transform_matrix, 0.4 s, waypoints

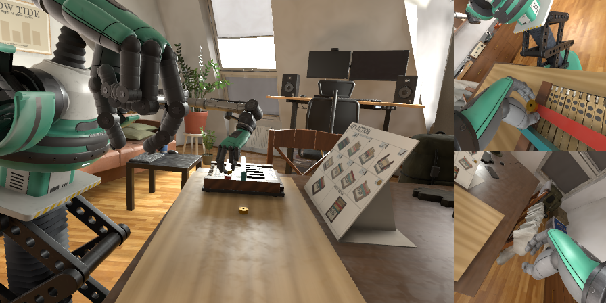R 420 -383 303, 1 0 -100, 100 -1 1, 22, tips 15 28 124, 24 65 125, 6 65 125, -10 40 66, -22 39 59. L 429 317 95, 0 1 -100, 55 83 1, 30, tips 15 -24 125, 24 -69 125, 6 -69 125, -10 -43 56, -22 -42 51. Base. Camera 545 -659 352, -12 97 -20, 99 14 5
right matrix: 0.008 1.000 0.011 0.420 1.000 -0.008 0.000 -0.383 0.001 0.011 -1.000 0.303; gripper: 0.022; thumb: 0.015 0.028 0.124; index: 0.024 0.065 0.125; middle: 0.006 0.065 0.125; ring: -0.010 0.040 0.066; little: -0.022 0.039 0.059
left matrix: -0.832 0.554 0.002 0.429 0.554 0.832 0.014 0.317 0.006 0.013 -1.000 0.095; gripper: 0.030; thumb: 0.015 -0.024 0.125; index: 0.024 -0.069 0.125; middle: 0.006 -0.069 0.125; ring: -0.010 -0.043 0.056; little: -0.022 -0.042 0.051
base: 0.000 0.000 0.000

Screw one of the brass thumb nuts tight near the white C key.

right matrix: 0.008 1.000 0.011 0.420 1.000 -0.008 0.000 -0.383 0.000 0.011 -1.000 0.303; thumb: 0.014 0.028 0.124; little: -0.021 0.039 0.059
left matrix: -0.939 -0.345 0.005 0.427 -0.345 0.939 0.009 0.316 -0.008 0.007 -1.000 0.095; index: 0.024 -0.068 0.125; middle: 0.006 -0.068 0.125
